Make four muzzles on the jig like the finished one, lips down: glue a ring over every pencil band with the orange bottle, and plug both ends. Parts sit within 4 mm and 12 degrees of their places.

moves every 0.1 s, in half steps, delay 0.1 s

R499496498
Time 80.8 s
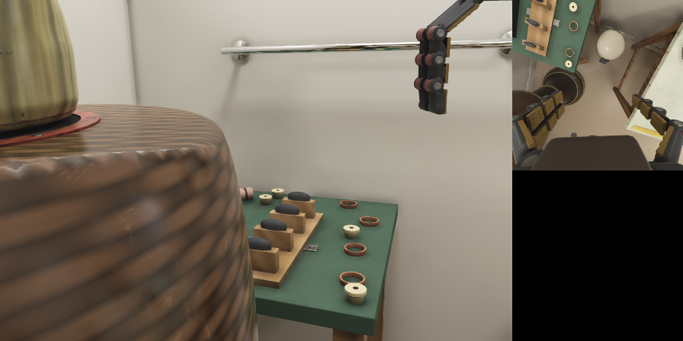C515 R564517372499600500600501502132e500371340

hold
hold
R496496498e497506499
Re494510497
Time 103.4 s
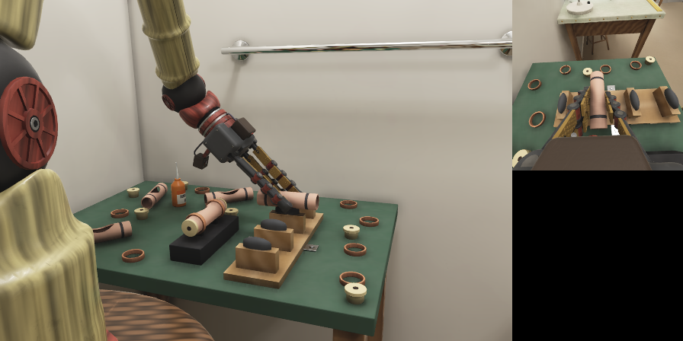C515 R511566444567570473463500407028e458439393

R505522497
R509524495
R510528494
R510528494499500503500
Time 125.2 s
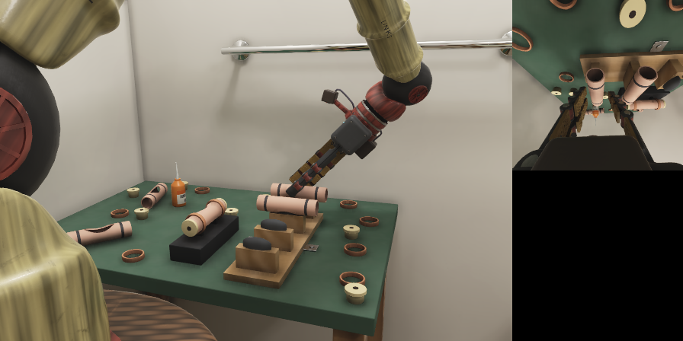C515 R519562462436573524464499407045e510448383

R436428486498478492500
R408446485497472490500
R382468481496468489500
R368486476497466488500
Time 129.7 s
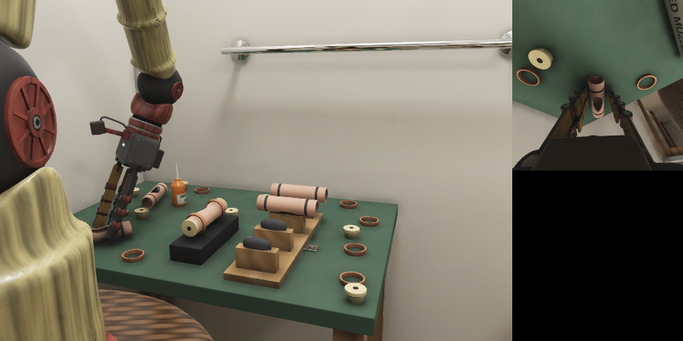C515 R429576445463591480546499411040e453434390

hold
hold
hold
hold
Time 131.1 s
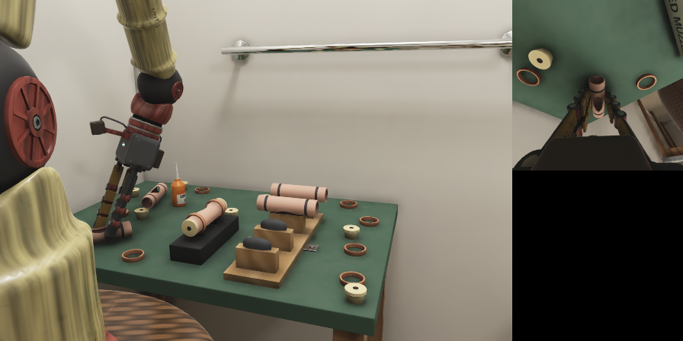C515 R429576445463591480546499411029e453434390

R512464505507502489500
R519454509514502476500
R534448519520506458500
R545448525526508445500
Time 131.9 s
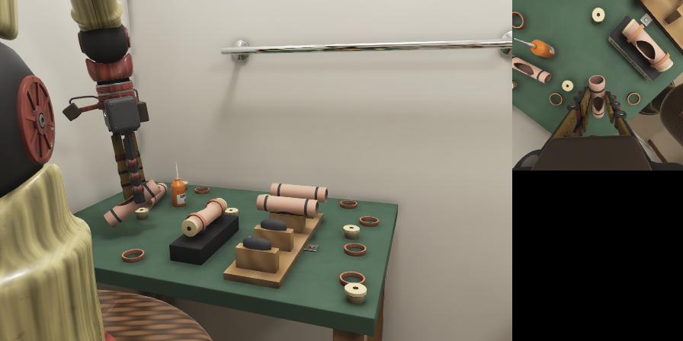C515 R442561453515599505539499408029e443421375

R561488541527508431500
R565492543528508428500
R564496546528510426500
R563498544527510427500
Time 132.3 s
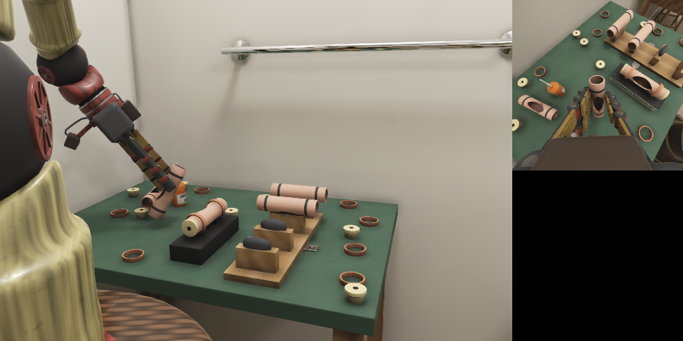C515 R455560462559578519532499405029e434427378

R554504538521506437500
R544510528516504451500
R528512516511502468500
R516512507507500484500
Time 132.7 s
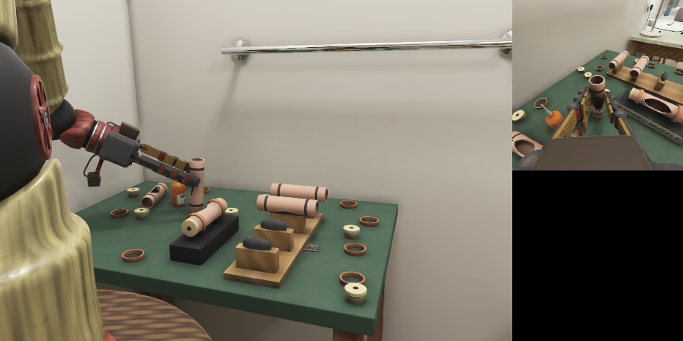C515 R464561469585547524527500404029e426444391

R507508500503500494500
hold
hold
hold
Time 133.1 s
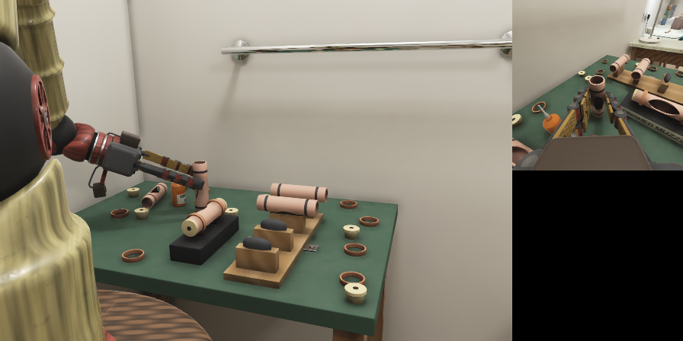C515 R465563470587542525527500404029e425449394

R501502497
R501508497
R501512497
R502510499500500500515
hold
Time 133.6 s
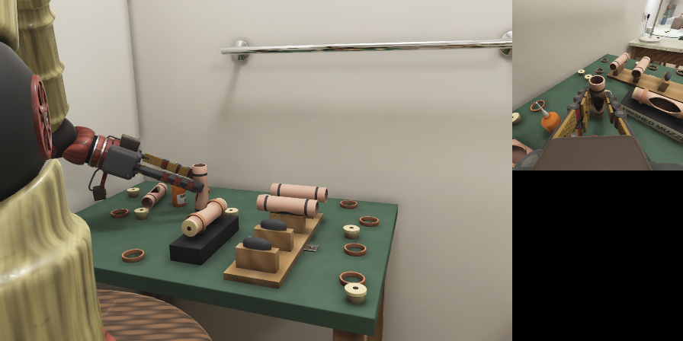C515 R465565470587542525527500404029e424450395

hold
hold
hold
R501496497
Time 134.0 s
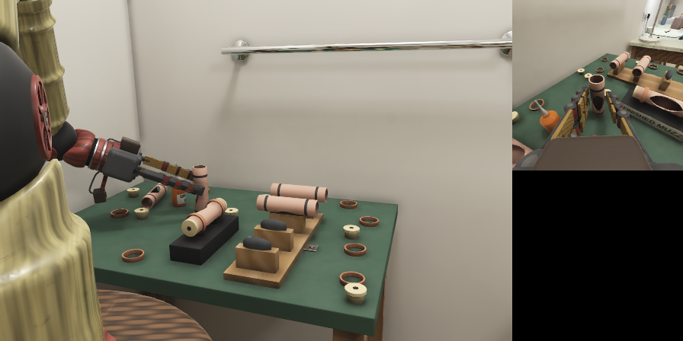C515 R465566470587542525527500404040e424451395

hold
R503496498500500507500
R506496499496500516500
R510494501491500533500
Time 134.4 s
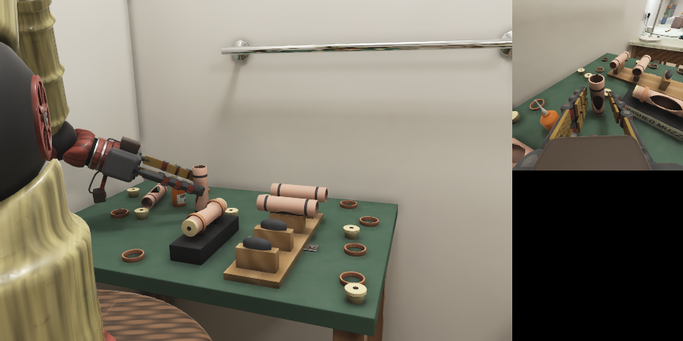C515 R465566470587542525527500404044e425450395

R512494500486500548500
R514494501484502563500
R516496500480502572500
R515498503479500575500
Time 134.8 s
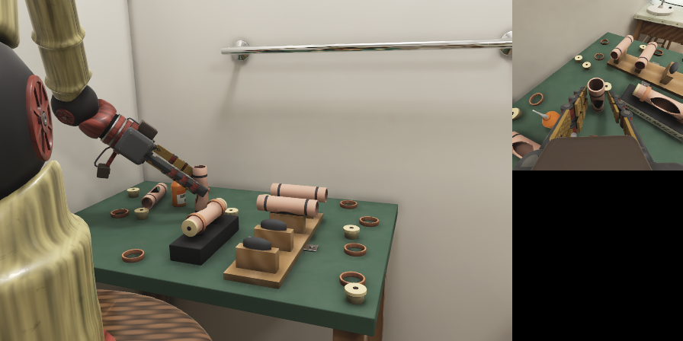C515 R467566470570569519526500404044e434438389

R514498504481500574500
R514502504481502571500
R513502502480502569500
R511506498480502572500
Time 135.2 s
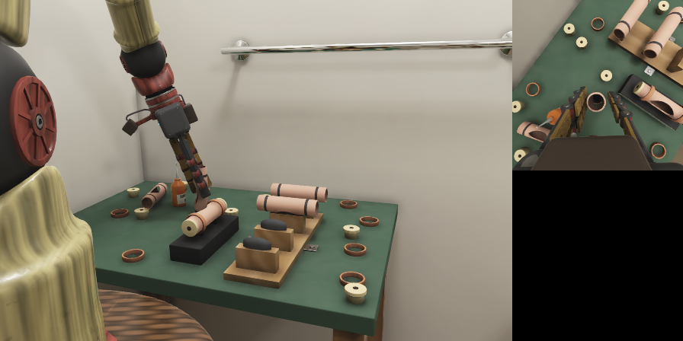C515 R470566471527596507526500403044e451430387

R507506500482500576500
R504508500481500578500
R502508499481502578500
R501508497481502574500
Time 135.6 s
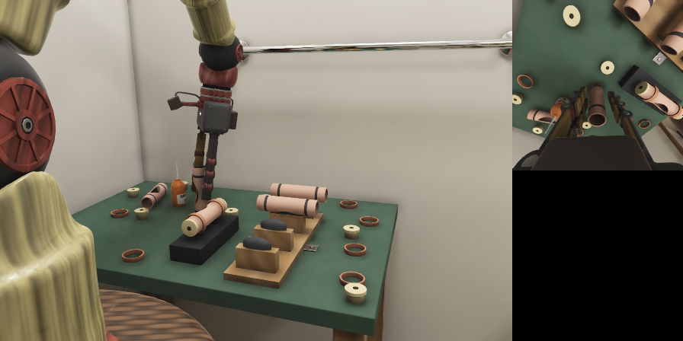C515 R471567472477597493526499403044e469436394

R500506496483500566500
R497504495488500551500
R497502495492500535500
R494498494497500518500
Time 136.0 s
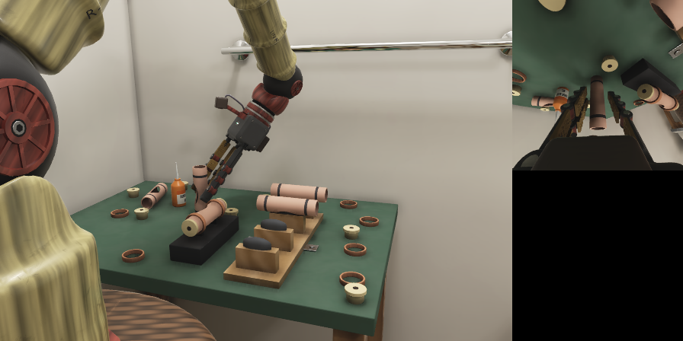C515 R472569472437576483525499403044e485454403

R494498494497500506500
hold
hold
hold
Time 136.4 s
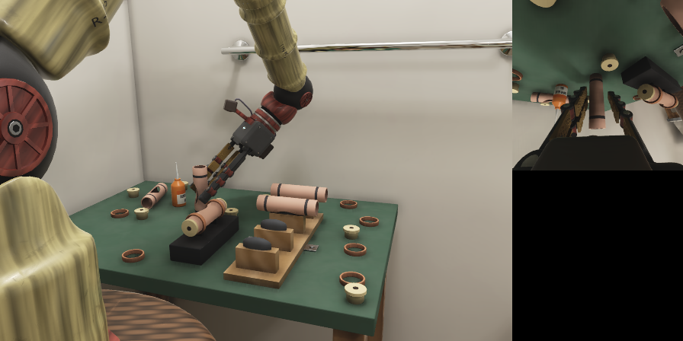C515 R471569472432571482525499403044e487458405

hold
R499496498
hold
R496496498
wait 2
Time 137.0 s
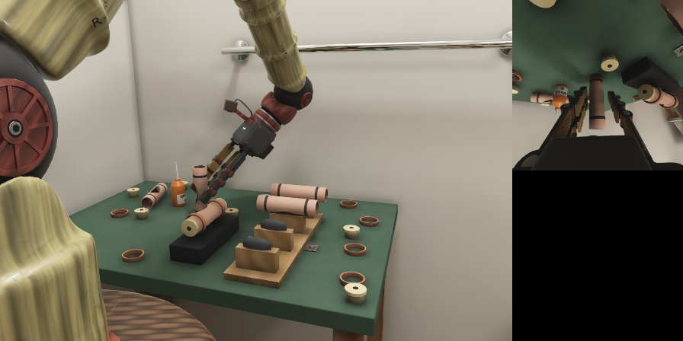C515 R471569472432571482525499403044e487458405

hold
R495498499
R491498501500500500477
R491498501
R495498499
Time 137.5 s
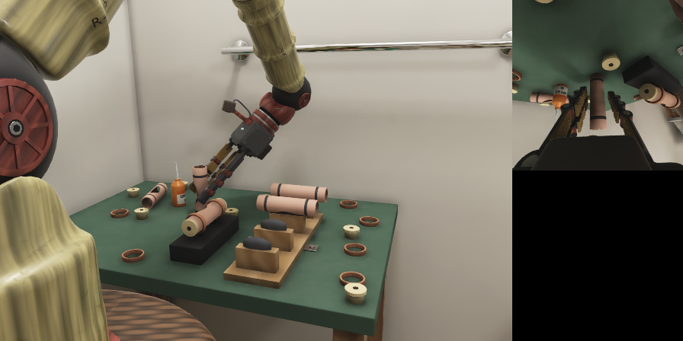C515 R470569472432571482525499403044e487458405

hold
hold
hold
hold
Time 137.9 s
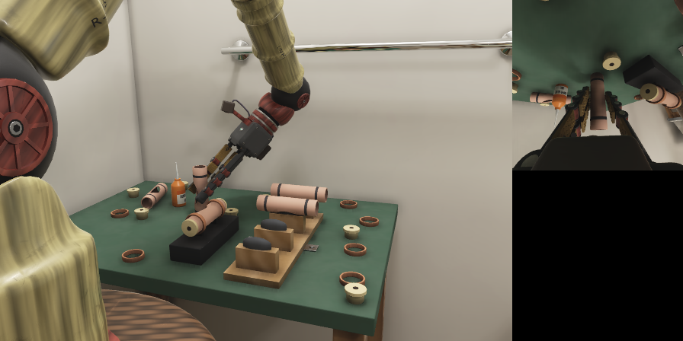C515 R470569472432571482525499403029e486458405

hold
hold
hold
hold
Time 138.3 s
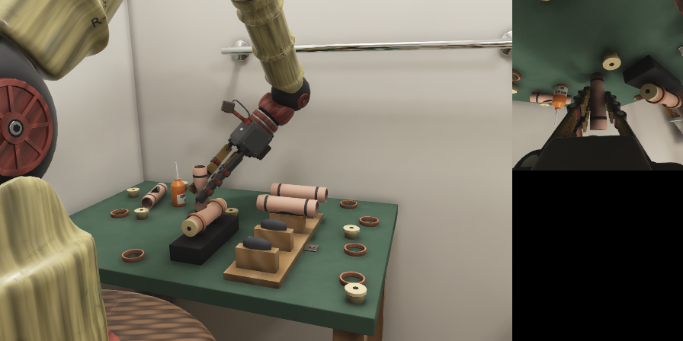C515 R470569472432571482525499403029e486458405

hold
R499496498500500500490
hold
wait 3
R498488497502500499500
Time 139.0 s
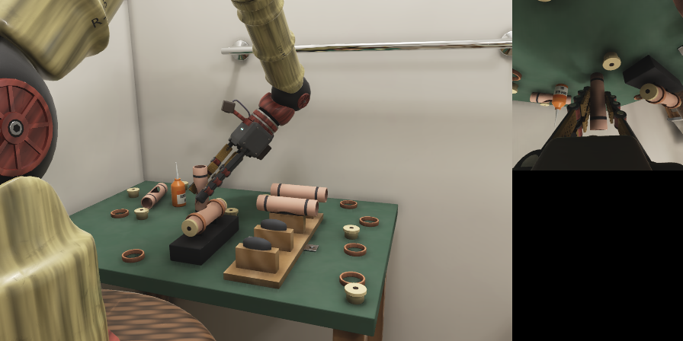C515 R470569472432570481525499403028e486458405

R500480496502502496500
R505462488503504489500
R510450478505508481500
R519438466509514467500
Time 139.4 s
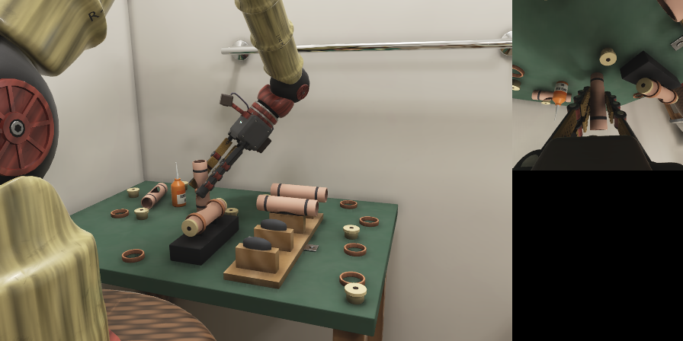C515 R471565471435574484523499403028e485453403

R527434454509518456500
R531434447505520446500
R534444443504522440500
R540458437502524436500
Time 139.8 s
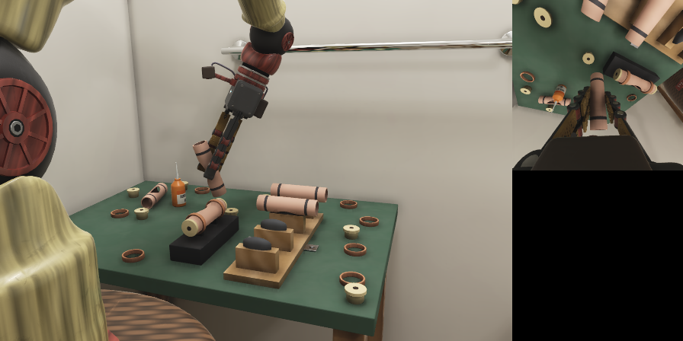C515 R477553461460591496509500400028e477431386

R546470432500526433500
R551484424496528430500
R554492422493528428500
R554504422488528428500
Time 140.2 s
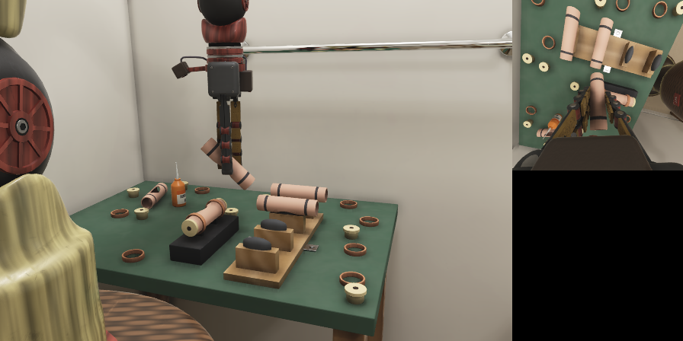C515 R487548447505600500490500400028e464416368

R556514425485528427500
R555526431482528429500
R551534437483526436500
R542538450486520448500
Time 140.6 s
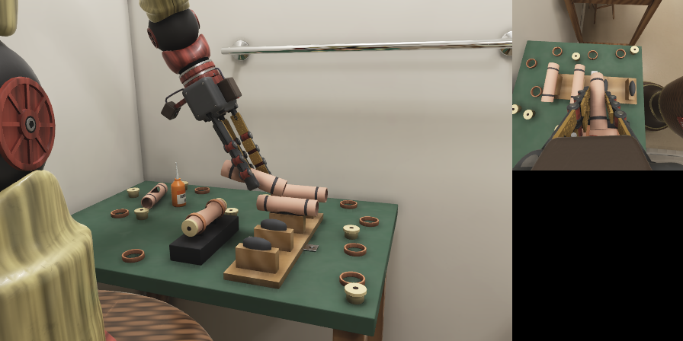C515 R498552432549586484471499404028e457417368

R532536463488514463500
R517528478492508479500
R507520489
R502510496
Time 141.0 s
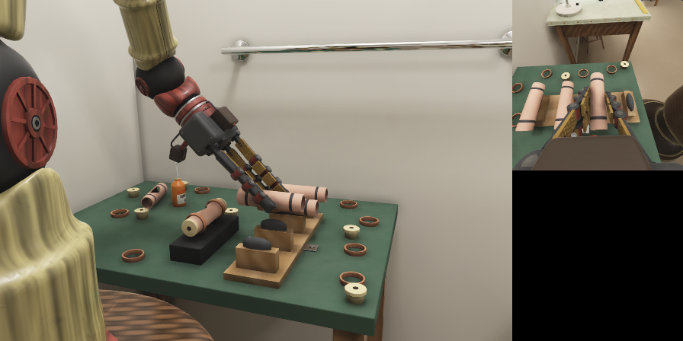C515 R503559426565571474463500407028e454426379

R501502497500500500500
hold
hold
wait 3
R503498498
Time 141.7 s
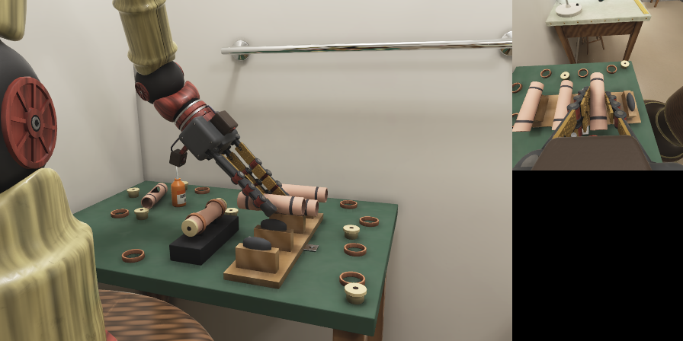C515 R503560426565571474463500407028e454427380

hold
hold
hold
R502504499
R503512498
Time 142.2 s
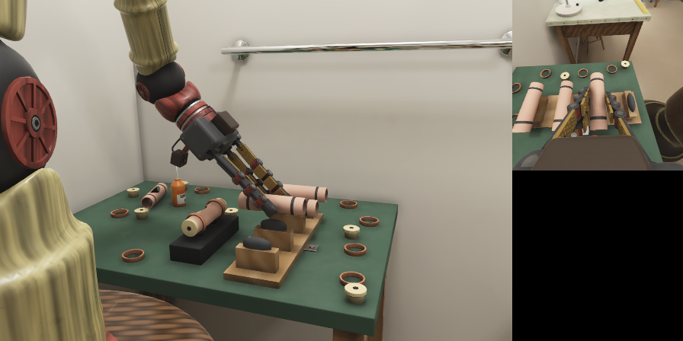C515 R504560426565571474463500407028e454427380

R505522497
R503524498
R503526498
R502524496
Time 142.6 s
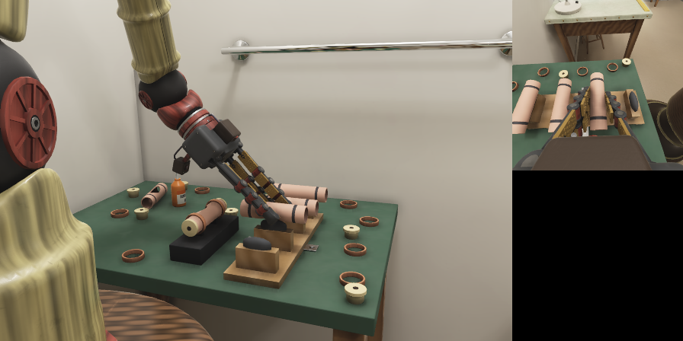C515 R504564426565571474462500407028e455430383

R504524495
R508522498
R509526495
R510530497
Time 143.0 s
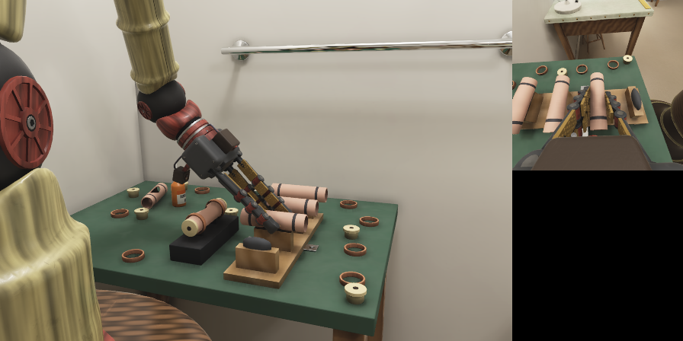C515 R504567425566570474462502407029e455432385

R511530496
hold
hold
R507514496
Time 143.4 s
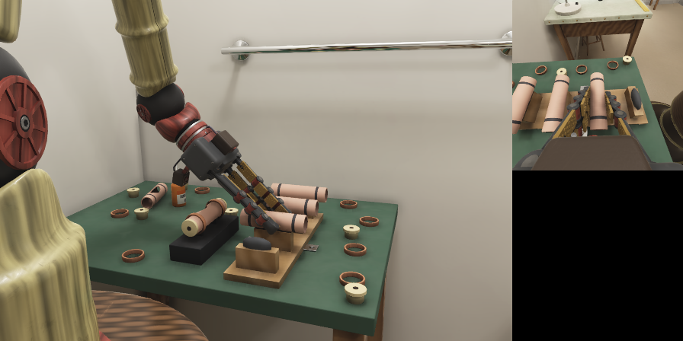C515 R504568425567569473462500407028e455434387

R503502498501500506517
R501498497
hold
R502498499503500505500
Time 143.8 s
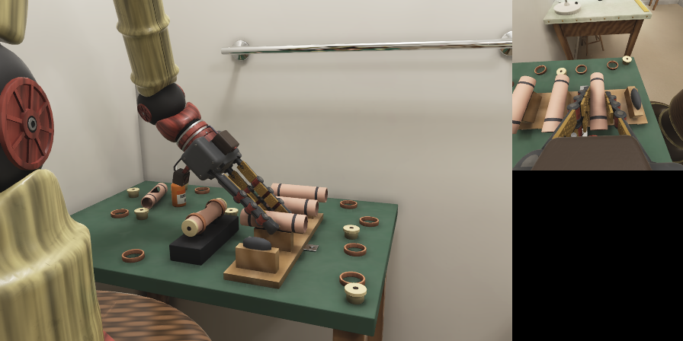C515 R504568425567569472462500407028e455433386

hold
hold
hold
hold
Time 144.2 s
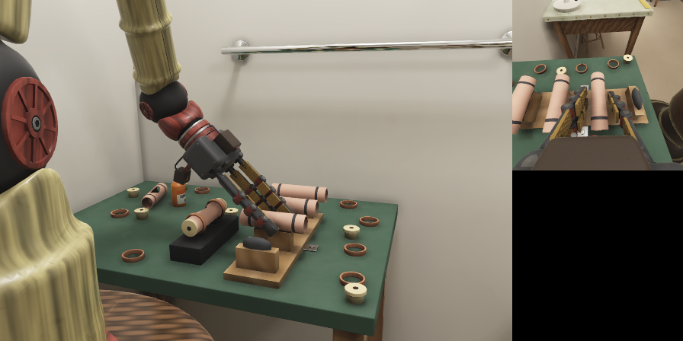C515 R504568426566571473462500407046e455432385

R501496497
R501488497
R499478498501498502500
R491460508502492503500
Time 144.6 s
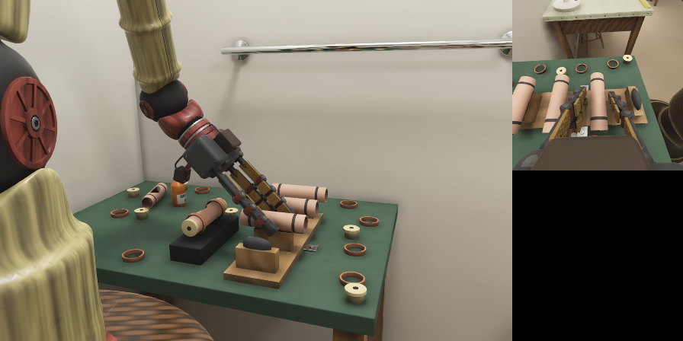C515 R504567425565571473462500407046e455432385

R481442518502484508500
R463432540505470516500
R448430558506458522500
R432442574504448530500
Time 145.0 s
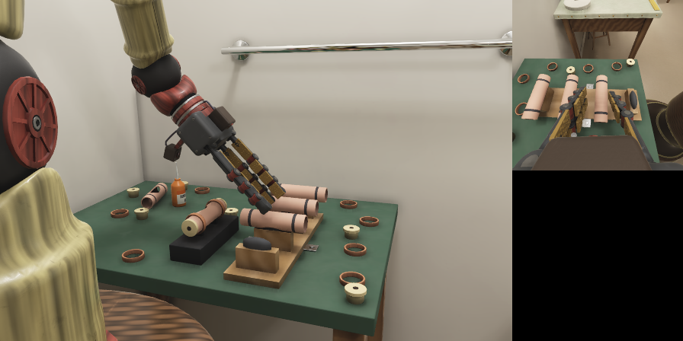C515 R500557430564575482473500404046e453424376

R423458589501442534500
R420476598498438536500
R419488603495438535500
R417496604491438536500
